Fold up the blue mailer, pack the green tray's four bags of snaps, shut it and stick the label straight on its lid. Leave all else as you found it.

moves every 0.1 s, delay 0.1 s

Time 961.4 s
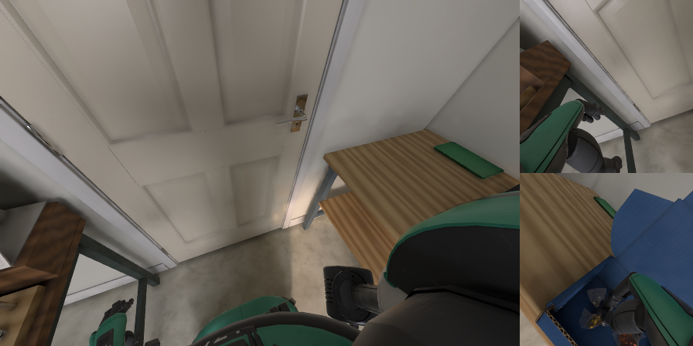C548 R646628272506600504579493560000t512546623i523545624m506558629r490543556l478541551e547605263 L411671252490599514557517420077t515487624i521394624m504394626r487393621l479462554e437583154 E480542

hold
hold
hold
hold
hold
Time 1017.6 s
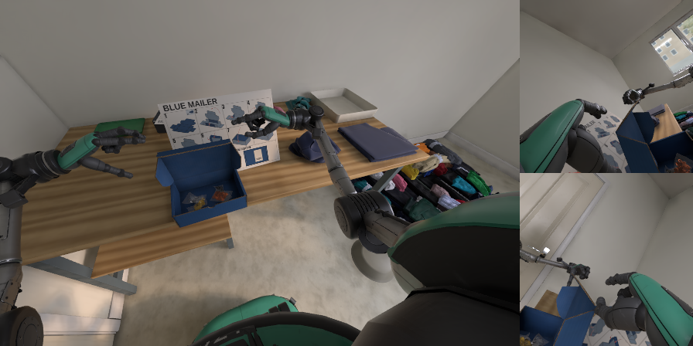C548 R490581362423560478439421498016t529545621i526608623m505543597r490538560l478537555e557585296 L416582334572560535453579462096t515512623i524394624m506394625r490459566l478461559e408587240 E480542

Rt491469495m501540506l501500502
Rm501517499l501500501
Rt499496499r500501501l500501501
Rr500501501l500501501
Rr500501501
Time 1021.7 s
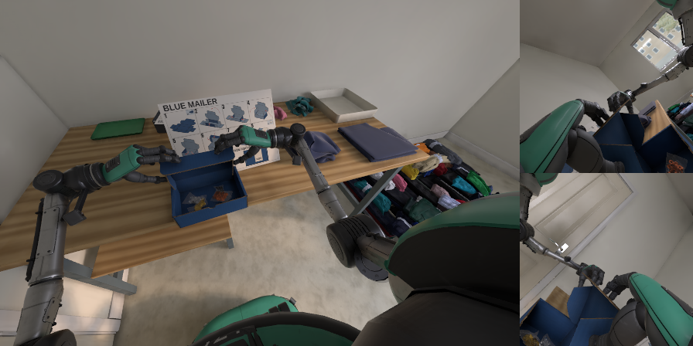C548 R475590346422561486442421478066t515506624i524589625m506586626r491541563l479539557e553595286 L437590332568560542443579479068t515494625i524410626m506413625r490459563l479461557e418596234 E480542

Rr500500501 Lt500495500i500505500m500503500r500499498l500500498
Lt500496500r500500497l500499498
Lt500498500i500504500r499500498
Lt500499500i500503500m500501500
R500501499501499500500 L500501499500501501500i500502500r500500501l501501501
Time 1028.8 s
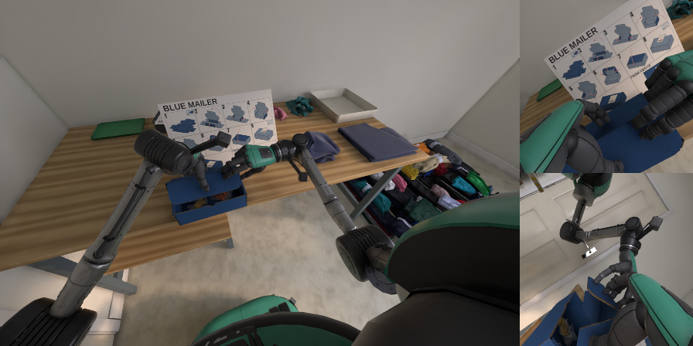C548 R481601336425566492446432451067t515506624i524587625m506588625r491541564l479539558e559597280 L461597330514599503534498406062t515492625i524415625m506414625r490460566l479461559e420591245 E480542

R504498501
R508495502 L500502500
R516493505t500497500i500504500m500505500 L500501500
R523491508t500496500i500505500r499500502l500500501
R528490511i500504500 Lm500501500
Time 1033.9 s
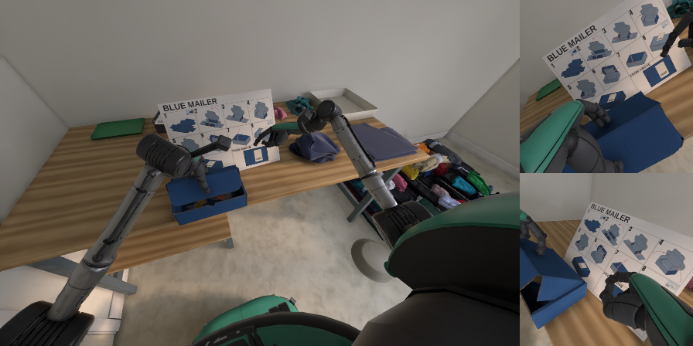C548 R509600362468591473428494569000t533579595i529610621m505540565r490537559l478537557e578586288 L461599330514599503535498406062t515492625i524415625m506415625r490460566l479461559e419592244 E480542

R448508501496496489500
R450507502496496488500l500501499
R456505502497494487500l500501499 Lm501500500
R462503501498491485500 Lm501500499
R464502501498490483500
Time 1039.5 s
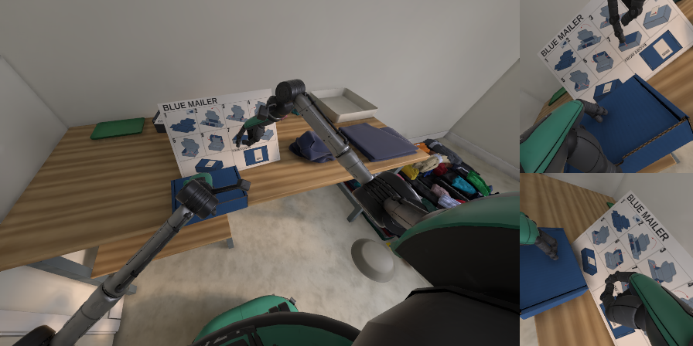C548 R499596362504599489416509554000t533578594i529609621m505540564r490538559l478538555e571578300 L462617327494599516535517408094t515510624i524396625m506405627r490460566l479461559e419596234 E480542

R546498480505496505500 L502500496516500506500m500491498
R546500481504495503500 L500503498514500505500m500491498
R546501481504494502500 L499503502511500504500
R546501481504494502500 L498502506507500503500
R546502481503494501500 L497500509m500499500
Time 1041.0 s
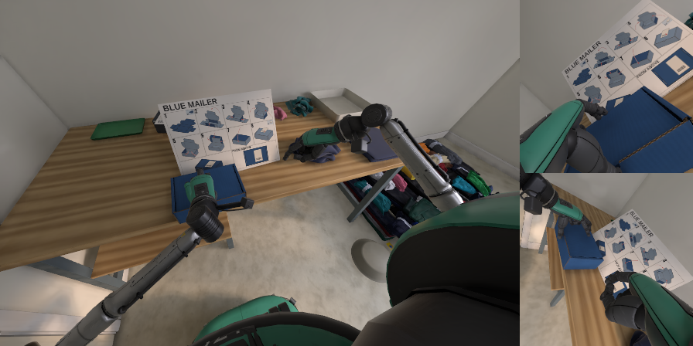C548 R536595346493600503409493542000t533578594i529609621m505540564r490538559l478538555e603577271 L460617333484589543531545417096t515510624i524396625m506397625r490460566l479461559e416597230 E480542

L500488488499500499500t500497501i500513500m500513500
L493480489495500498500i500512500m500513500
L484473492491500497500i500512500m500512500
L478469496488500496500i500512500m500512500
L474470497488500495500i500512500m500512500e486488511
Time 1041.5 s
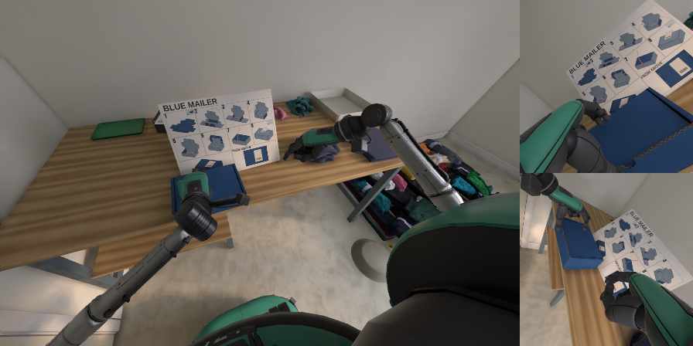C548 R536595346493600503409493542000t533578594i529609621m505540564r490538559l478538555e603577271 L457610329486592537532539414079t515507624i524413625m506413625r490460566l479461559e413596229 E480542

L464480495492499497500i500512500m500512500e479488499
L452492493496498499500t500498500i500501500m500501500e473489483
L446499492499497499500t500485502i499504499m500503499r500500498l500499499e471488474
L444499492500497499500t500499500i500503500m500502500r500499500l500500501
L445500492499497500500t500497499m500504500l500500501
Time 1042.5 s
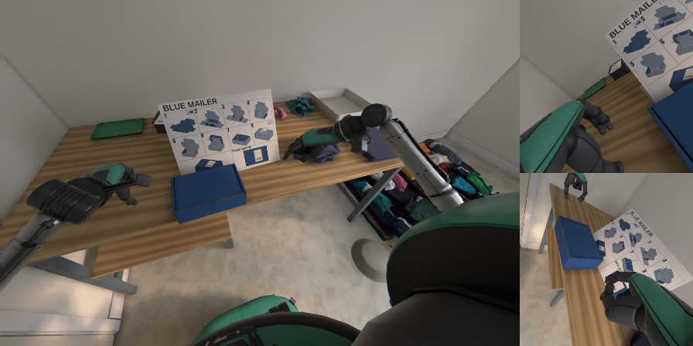C548 R536595346493600503409493542000t533578594i529609621m505540564r490538559l478538555e603577270 L411602322490596524540526412048t515493625i524431626m506430626r490460566l478461560e390581211 E480542

L445499492499497500500t500487500
L445500492499497500500t501488498i499506499m500506498r500500499l501500499
L445500493500497500500t502473492i498514496m499514495r500500497l501500497
L445499493500497500500t500499500i500499500m500499500r499500500l501500500
L445499492t499506502r500500501l500500501
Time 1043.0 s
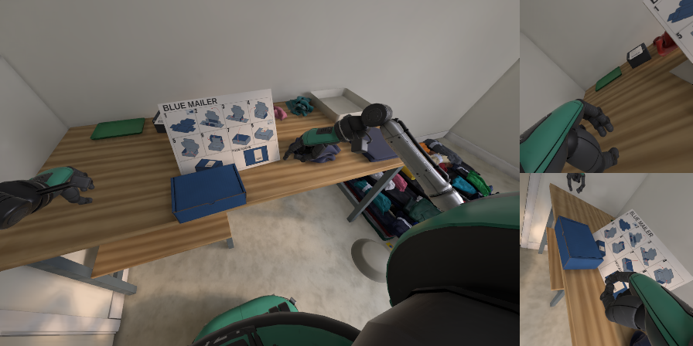C548 R536595346493600503409493542000t533578594i529609621m505540564r490538559l478538555e603577271 L380602318489597522545525414017t516469622i523438624m506438623r490460565l479461559e382569202 E480542

L445499492500497500500
L445499492500497500500m500497501
L445499492499497500500
L446499492499497500500
L449499493500497501500
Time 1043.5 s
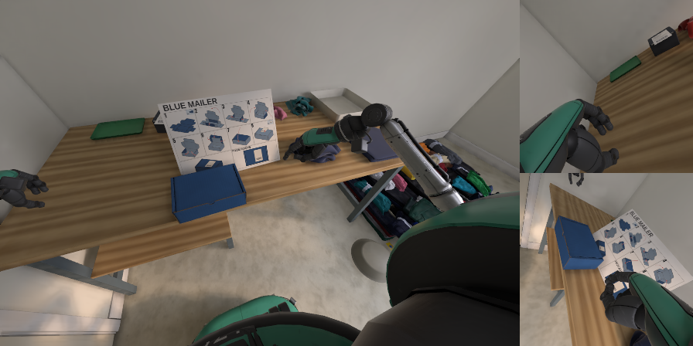C548 R536595346493600503409493542000t533578594i529609621m505540564r490538559l478538555e603577271 L351602314488597521549524416029t515475624i524432625m506431625r490460566l479461560e379562198 E480542

L468500495e498495503
L488500498e499497501
Le499498500
hold
hold
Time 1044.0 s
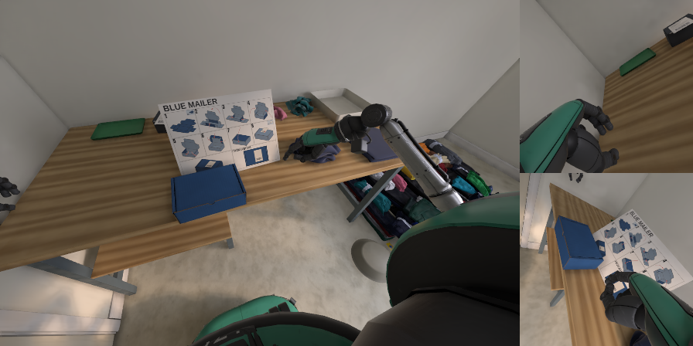C548 R536595346493600503409493542000t533578594i529609621m505540564r490538559l478538555e603577271 L337602312487597521551524418029t515475624i524432625m506431625r490460566l479461560e378560200 E480542

B500500499
B504502493
B511506483
B520510470
B527513458
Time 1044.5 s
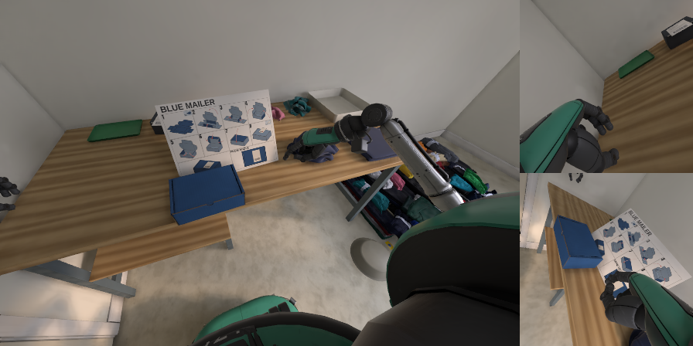C548 R536595347493600503409492542000t533578594i529609621m505540564r490538559l478538555e602577272 L337601312487597521551525418029t515475624i524432625m506431625r490460566l479461560e377560201 E480542

B533516448
B538518441
B542519435
B543519433
B542519433
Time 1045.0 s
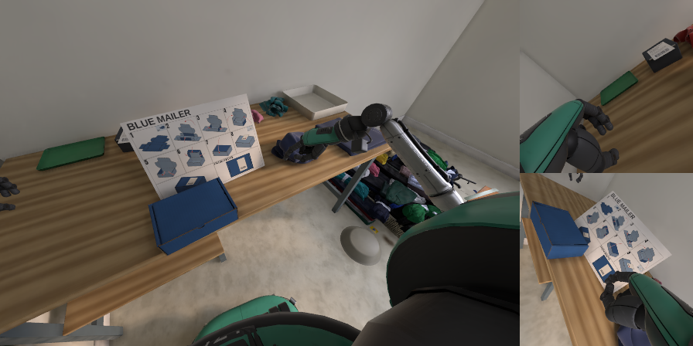C548 R536595346493600503409493542000t533578594i529609621m505540564r490538559l478538555e603577271 L337601312487597521551525418029t515475624i524432625m506431625r490460566l479461560e378560200 E480542

B540518437
B537517443
B531515452
B524512462
B516508474
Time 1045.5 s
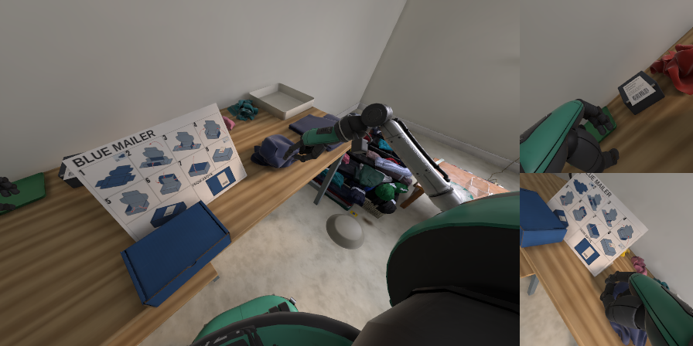C548 R536595346493600503409493542000t533578594i529609621m505540564r490538559l478538555e603577270 L337602312487597520551524418029t515475624i524432625m506431625r490460566l479461560e378560199 E480542

B508504487
hold
hold
hold
hold
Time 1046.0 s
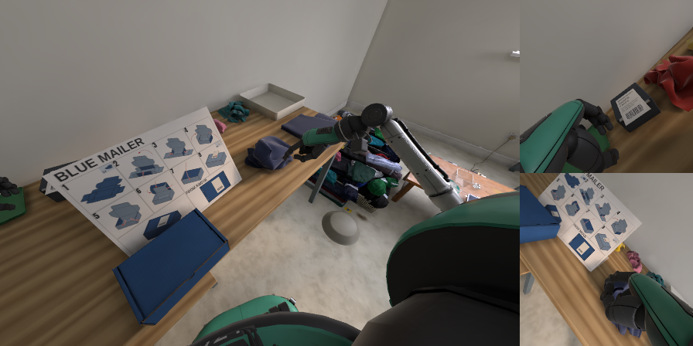C548 R536595346493600503409493542000t533578594i529609621m505540564r490538559l478538555e603577271 L337602312487597520551524418029t515475624i524432625m506431625r490460566l479461560e378560200 E480542

hold
hold
hold
L503502500507500504500
L505506502513500508500
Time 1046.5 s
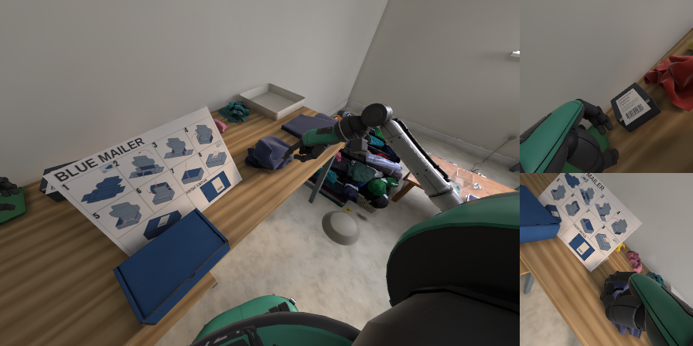C548 R536595346493600503409493542000t533578594i529609621m505540564r490538559l478538555e603577270 L337602312487597521551524418029t515475624i524432625m506431625r490460566l479461560e378560200 E480542

L507509502516500510500
L507509503517501510500
L507509502517501511500
L507509502517500511500
L506509502517499511500
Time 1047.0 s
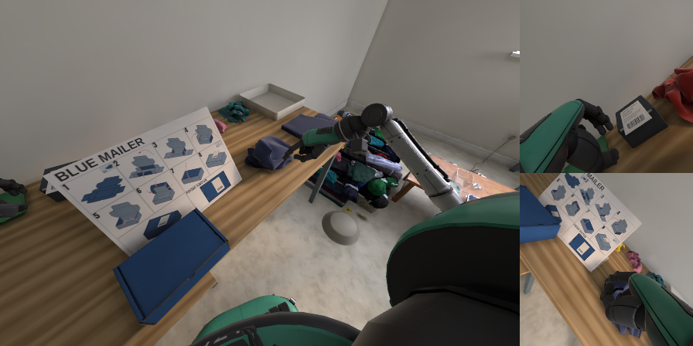C548 R536595346493600503409493542000t533578594i529609621m505540564r490538559l478538555e603577271 L339605314472585545544553428029t515475624i524432625m506431625r490460566l479461560e384570193 E480542

L506510502517499510500
L507511503516500510500
L510513506516500511500
L515516511517500511500
L519518515516500510500
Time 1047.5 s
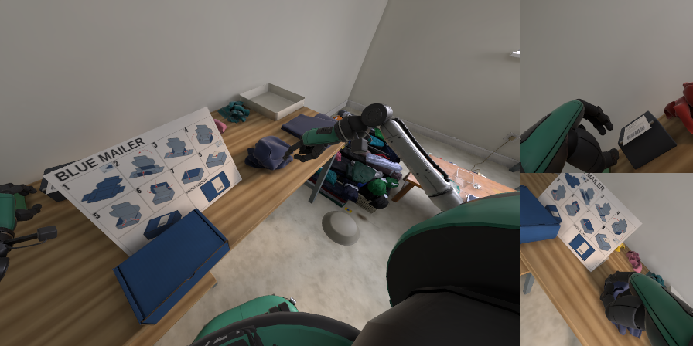C548 R536595346493600503409493542000t533578594i529609621m505540564r490538559l478538555e603577271 L342608316460564565534576445029t515475624i524432625m506431625r490460566l479461560e409596197 E480542

L515512512510499506500
L507504506
hold
hold
hold
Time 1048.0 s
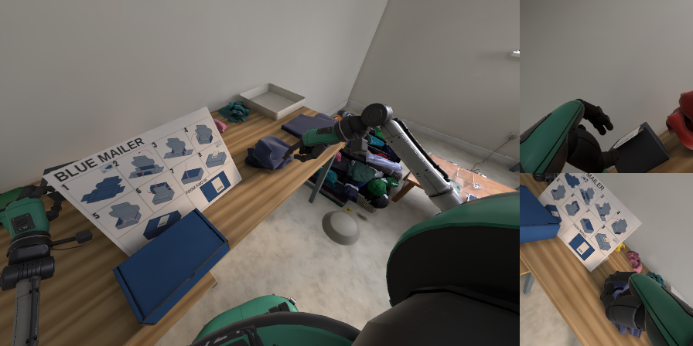C548 R536595346493600503409493542000t533578594i529609621m505540564r490538559l478538555e603577271 L347612321453547575525588460029t515475624i524432625m506431625r490460566l479461560e426604210 E480542

L500500500
L497503504
L492508512
L488511517
L488512519
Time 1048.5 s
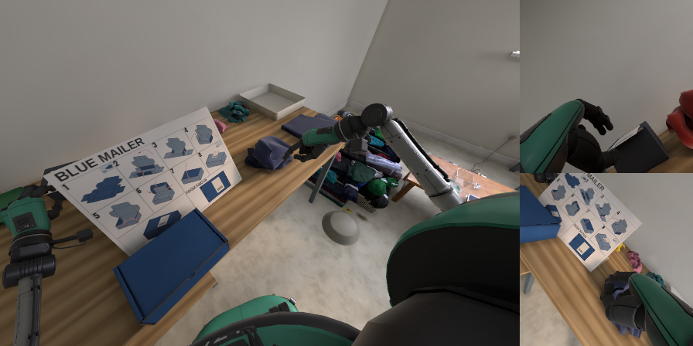C548 R536595346493600503409493542000t533578594i529609621m505540564r490538559l478538555e603577271 L346614323453547575525588460029t515475624i524432625m506431625r490460566l479461560e425604213 E480542

L489509517
L491504514
L492501511
L493500510
L495500508
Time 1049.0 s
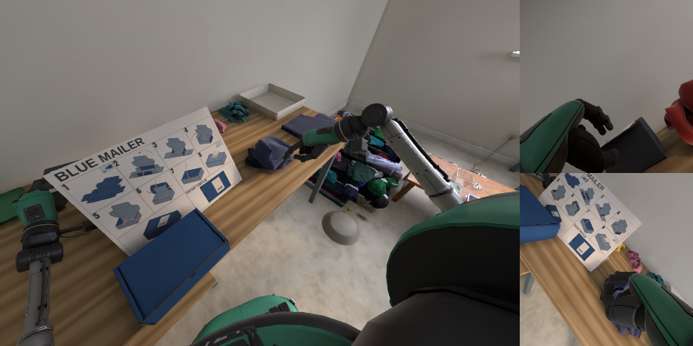C548 R536595346493600503409493542000t533578594i529609621m505540564r490538559l478538555e603577271 L341618331453547575525588460029t515475624i524432625m506431625r490460566l479461560e421600224 E480542

hold
hold
hold
Lt500496500i500502500m500502500
Lt500494500i500504500m500504500
Lm500504500
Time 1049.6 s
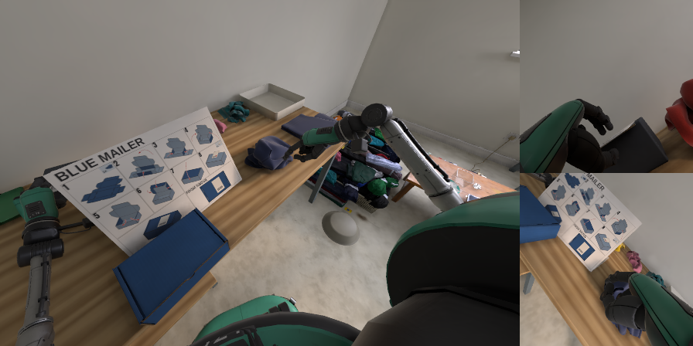C548 R536595346493600503409493542000t533578594i529609621m505540564r490538559l478538555e603577271 L339618333453547575525588460028t515475624i524432625m506432625r490460566l479461560e420599226 E480542

Lt500495500i500504500m500504500
Lt500496500i500504500m500504500
Lt500496500i500504500m500504500
Lt500496500i500504500m500505500
Lt500496500i500504500m500505500
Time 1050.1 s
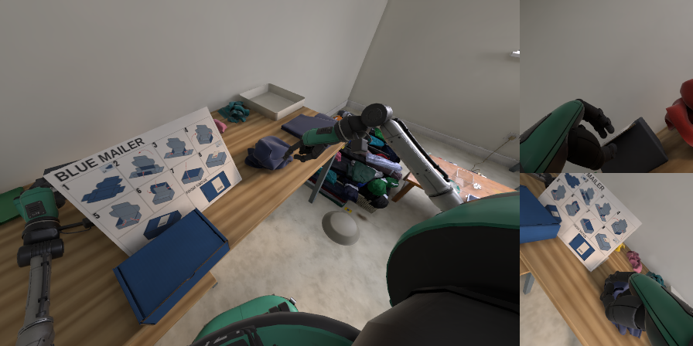C548 R536595346493600503409493542000t533578594i529609621m505540564r490538559l478538555e603577271 L339618333453547575525588460013t515467624i524439625m506438625r490460566l479461560e420599226 E480542

Lt500496500i500504500m500505500
Lt500496500i500505500m500505500
Lt500496500i500505500m500505500
Lt500495500i500505500m500505500
Lt500498500i500501500m500501500
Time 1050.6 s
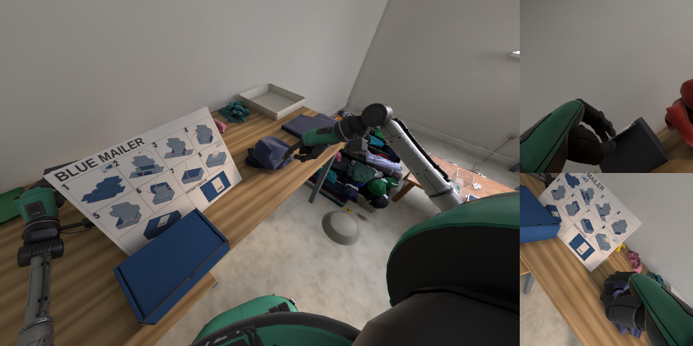C548 R536595346493600503409493542000t533578594i529609621m505540564r490538559l478538555e603577271 L339618333453547575525588460001t515462625i524445625m506445626r490460566l479461560e420599226 E480542

Lt502482492i498507496m500508495r500500498l500500499
Lt505466481i496515492m499515490r500500497l501500497
Lt507458472i495521488m498522485
Lt506461475r500500497l501499497
Li495521489r500500497l501500497
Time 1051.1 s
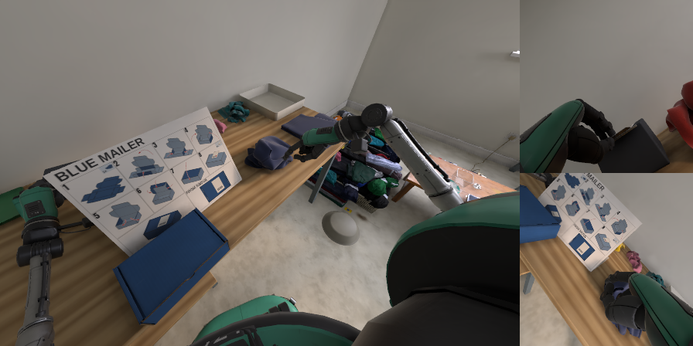C548 R536595346493600503409493542000t533578594i529609621m505540564r490538559l478538555e603577271 L339617334453546575524589461000t515457623i523446625m505446625r490460564l479461558e420599226 E480542

Lt506463476r500500497l500500498
Li495521489r500500497l500500498
hold
L500503500r500499497l500499498
L500499500
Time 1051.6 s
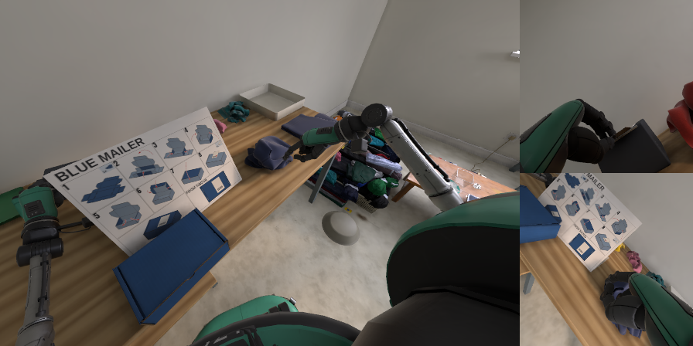C548 R536595346493600503409493542000t533578594i529609621m505540564r490538559l478538555e603577271 L339617334453546575524589461000t515456623i524447625m506446625r491460560l479461554e420599226 E480542

L500495500
L500492500r499499499l500499499
L500489500
L499486501
L498485502r500499499l500499499
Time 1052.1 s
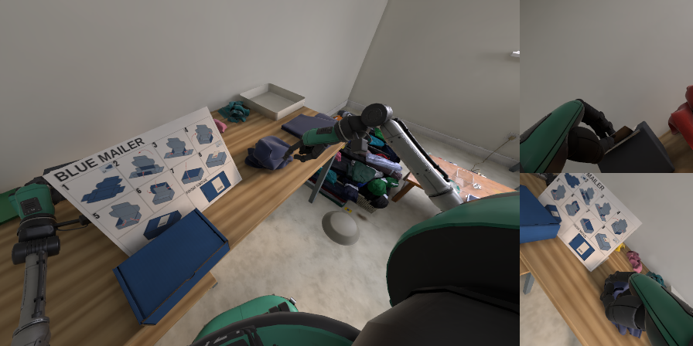C548 R536595346493600503409493542000t533578594i529609621m505540564r490538559l478538555e603577270 L339614334453547575525588460000t515456623i524447625m506447625r490459557l478459552e419599225 E480542

L498484503
L497484505
L496483507
L494481508
L495478508
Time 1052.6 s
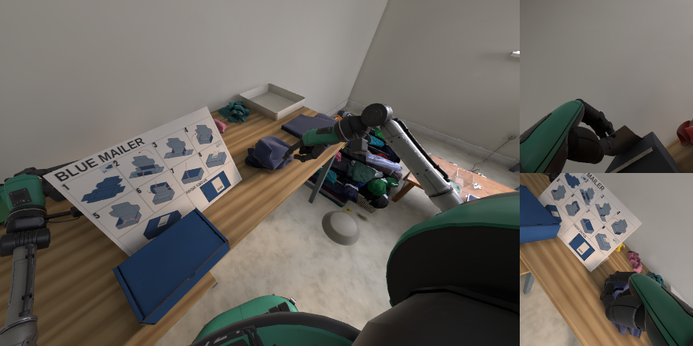C548 R536595346493600503409493542000t533578594i529609621m505540564r490538559l478538555e603577271 L338606336453547575525588460000t515455622i524447625m506447625r490458556l478458551e416598225 E480542

L496476506t506465478m498522486r500499500
L497473504
L499472501
L500481500
hold
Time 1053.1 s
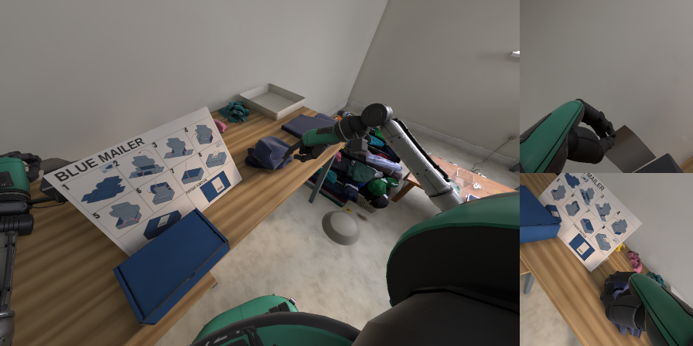C548 R536595346493600503409493542000t533578594i529609621m505540564r490538559l478538555e603577271 L336594339453547575525588460000t515455622i524447625m506447625r490457556l478458551e410595224 E480542

hold
L500500500
hold
B495497507
B486492521
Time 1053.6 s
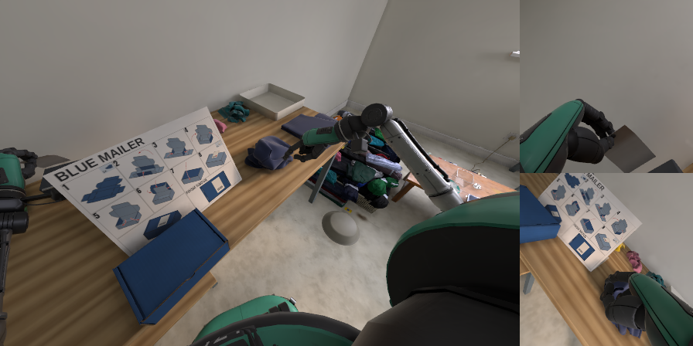C548 R536595346493600503409493542000t533578594i529609621m505540564r490538559l478538555e603577271 L336592339453547575525588460000t515455622i524447625m506447625r490457556l478458551e409595223 E480542

B476485536
B467479548
B460474559
B456471567
B454469572
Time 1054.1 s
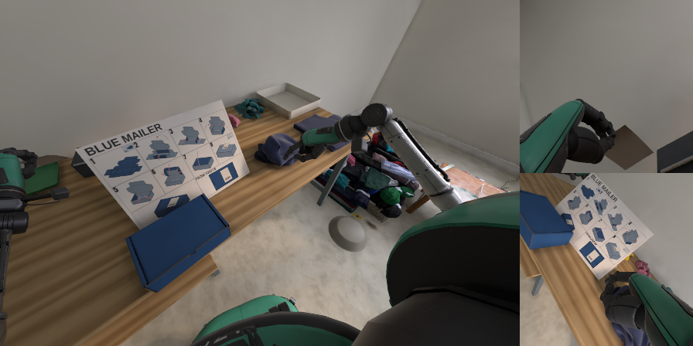C548 R536595346493600503409493542000t533578594i529609621m505540564r490538559l478538555e603577271 L336592339453547575525588460000t515455622i524447625m506447625r490457556l478458551e409595223 E480542

B453468573
B454470570
B458473563
B464477553
L499502502500500500500t505466479m498522485 B472482541
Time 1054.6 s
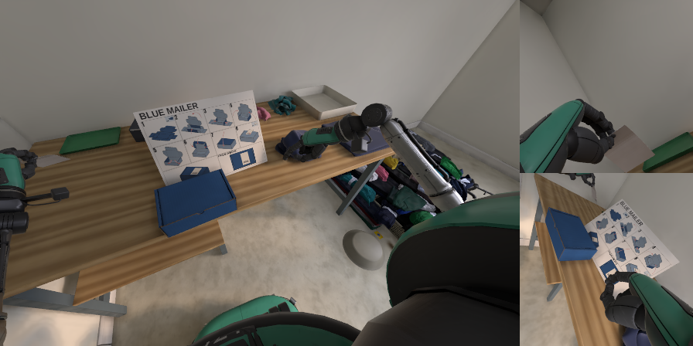C548 R536595347493600503409493542000t533578594i529609621m505540564r490538559l478538555e602577271 L336591339453547575525588460000t515455622i524447625m506447625r490457556l478458551e409595224 E480542

L499502503 B482489527
B492495513
hold
hold
hold
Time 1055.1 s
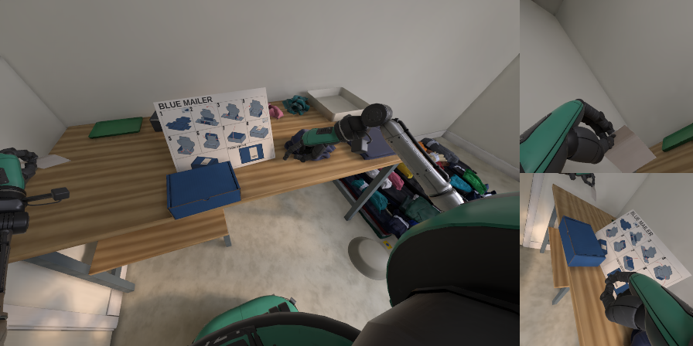C548 R536595346493600503409493542000t533578594i529609621m505540564r490538559l478538555e603577271 L336592339453547575525588460000t515455622i524447625m506447625r490457556l478458551e409595223 E480542

hold
hold
hold
Li494522488m498522484
hold
